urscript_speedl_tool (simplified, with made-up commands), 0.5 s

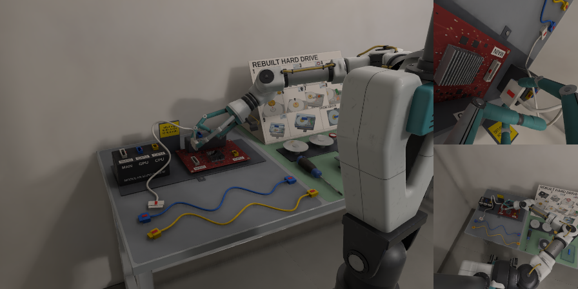R -54 527 1004, -76 55 -35, -49 -84 -24, 62, tips 0 53 154, 25 15 201, -25 14 201. Base. Camera 607, 0 47 89, 100 -1 0

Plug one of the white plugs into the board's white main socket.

speedl(in_tool([0.003, -0.008, 0.010, -0.03, 0.00, 0.00]), a=5)
rq_move(187)
set_thumb([0.000, 0.000, 0.000])
set_index([0.000, 0.000, 0.000])
set_middle([0.000, 0.000, 0.000])
set_base([0.000, 0.000, 0.000])
